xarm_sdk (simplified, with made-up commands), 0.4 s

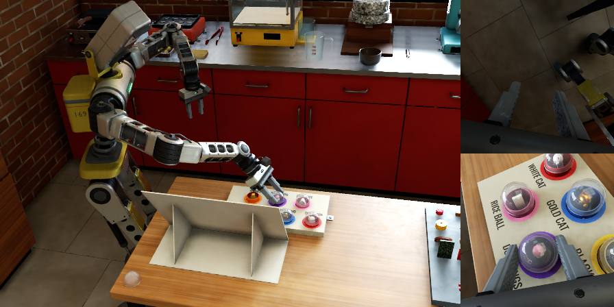R 631 -322 887, 60 -31 -74, -46 -89 -1, 49. L 330 172 973, 0 0 -100, -82 -57 0, 45. Base. Camera 514 -1775 2034, -2 84 -55, 100 -2 -7
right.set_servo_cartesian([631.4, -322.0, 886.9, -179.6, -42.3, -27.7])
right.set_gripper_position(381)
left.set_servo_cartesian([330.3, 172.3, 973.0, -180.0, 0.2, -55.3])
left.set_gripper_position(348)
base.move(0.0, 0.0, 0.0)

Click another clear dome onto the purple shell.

right.set_servo_cartesian([630.5, -322.2, 887.0, -180.0, -41.9, -27.4])
right.set_gripper_position(481)
left.set_servo_cartesian([330.4, 172.4, 972.9, -180.0, 0.2, -55.3])
base.move(0.0, -0.1, 0.0)
